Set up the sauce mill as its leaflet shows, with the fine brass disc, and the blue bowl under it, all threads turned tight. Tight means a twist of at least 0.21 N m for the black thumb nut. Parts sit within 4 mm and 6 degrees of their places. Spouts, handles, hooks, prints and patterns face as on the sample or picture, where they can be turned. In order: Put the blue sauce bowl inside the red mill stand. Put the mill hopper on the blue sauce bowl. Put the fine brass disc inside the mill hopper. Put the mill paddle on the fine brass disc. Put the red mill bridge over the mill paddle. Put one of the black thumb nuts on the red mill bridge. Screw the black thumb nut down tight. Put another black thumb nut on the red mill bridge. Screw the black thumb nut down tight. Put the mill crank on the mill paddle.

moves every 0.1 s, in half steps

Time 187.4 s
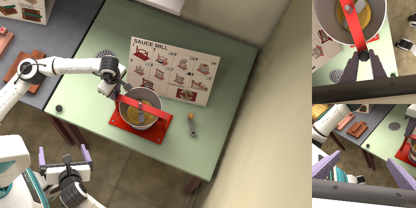C569 R425816333468567567594530515128e477834263 L464864403500600500439500420028e391815406

L500502500500608500500
L500502500500610500500
L500502500500610500500
L500502500500608500500
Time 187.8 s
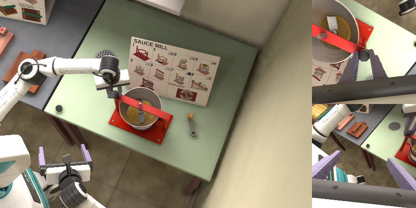C569 R425816333468567567594530515128e477834263 L464864403500600500401500489028e392815406

L500502500500608500500
L500502500500610500500
L500502500500610500500
L500502500500608500500
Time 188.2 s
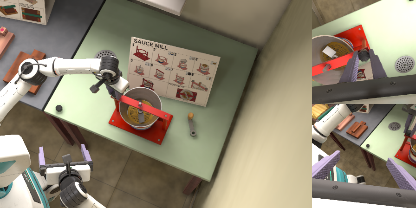C569 R425816333468567567594530515128e477834263 L464864403500600500424500565028e392816406

L500502500500608500500
L500502500500604500500
L500502500500580500500
L500502500500552500500
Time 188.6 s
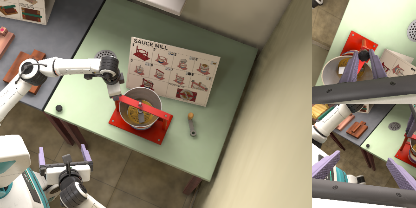C569 R425816333468567567594530515128e477834263 L464864403500600500481500598028e392817406

L500502500500526500500
hold
hold
L500502500500494500514
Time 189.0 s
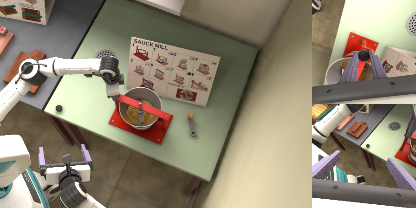C569 R425816333468567567594530515128e477834263 L464864403500600500488500599028e392817406

L500502500500482500500
L500502500500446500500e498492499
L500502500500408500500
L500500500500392500500
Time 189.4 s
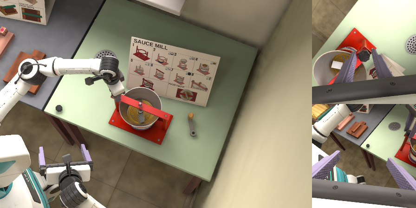C569 R425816333468567567594530515128e477834263 L464864403500600500443500582042e392816406

L500498500500390500500
L500498500500390500500
L500500500500392500500
L500500500500392500500
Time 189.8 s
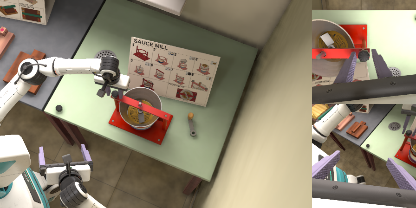C569 R425816333468567567594530515128e477834263 L464864403499600500401499515042e392815406

L500500500500390500500
L500500500501390498500
L500500500501392498500
L500500500500392500500
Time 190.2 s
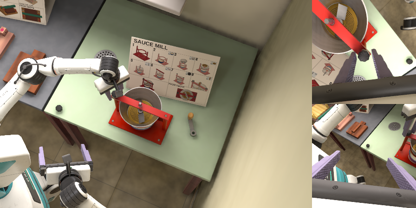C569 R425816334468567567594530515128e477834263 L464864403500600500421500438042e391815406

L502500501500392500500
L502500501500392500500
L500500500500390500500
L500500500501390498500
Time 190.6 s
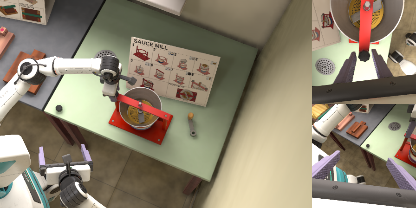C569 R425816334468567567594530515128e477834263 L464864403500600500491500400042e391814405

L500500500501392498500e495488502
L500500500500392500500
L500500500500392500500
L500500500500390500500
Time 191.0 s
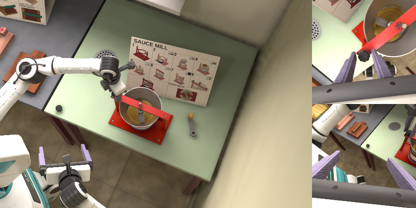C569 R425816333468567567594530515128e477834262 L464864403500600500566500425042e391813405

L500500500500390500500
L500500500500392500500
L500500500500392500500
L500500500500392500500
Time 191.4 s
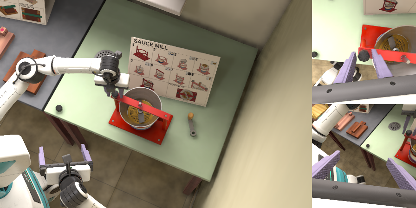C569 R425816333468567567594530515128e477834262 L464864403500600500600500497042e391812405

L500500500500392500500
L498500499500390500500
L498500499500396500500
L500500500500420500500
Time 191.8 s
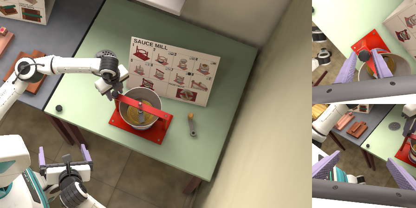C569 R425816333468567567594530515128e477834262 L464864403500600500574500568042e390811405

L502500501500448500500
L500500500500476500500
hold
L500500500500500500500
hold
L500500500500500500482
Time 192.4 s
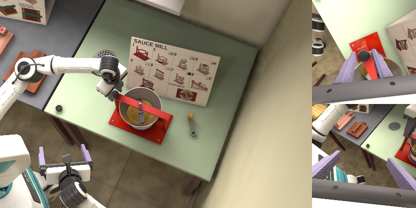C569 R425816333468567567594530515128e477834262 L464864403500600500561500579042e390810405

L500500500500506500500
L500500500500518500500
L500500500500552500500
L500500500500588500500
